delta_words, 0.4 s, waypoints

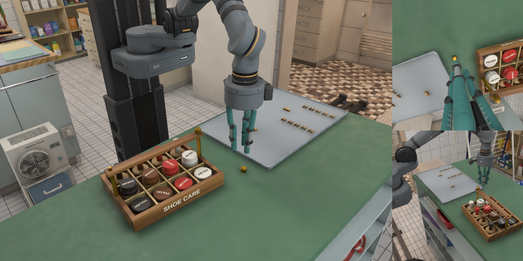R 103 508 726, -1 100 1, -44 1 -90, 28. Base. Camera 602, -3 53 85, 100 5 0

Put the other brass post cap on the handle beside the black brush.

R right 7 down 73 near 2 tipnear 1 tipright 1 B500500500
